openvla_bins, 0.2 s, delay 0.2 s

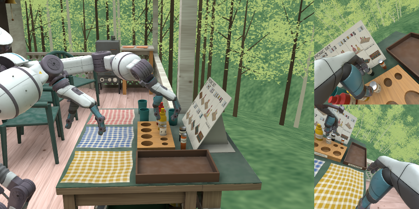R -277 86 1125, -1 95 31, 97 9 -24, 119, tips 21 -14 152, 30 130 154, 6 130 155. L 42 58 1420, -2 95 32, -100 0 -7, 50, tips 22 -23 153, 34 -93 154, 9 -93 155. Base. Camera 633, 1 -95 -31

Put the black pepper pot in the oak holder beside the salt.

128 128 128 128 128 128 255 128 128 128 128 128 128 128 128 128 147 128 131 128 128 128 108 128 128 128 128 128 128 128 128 128 128 128 128
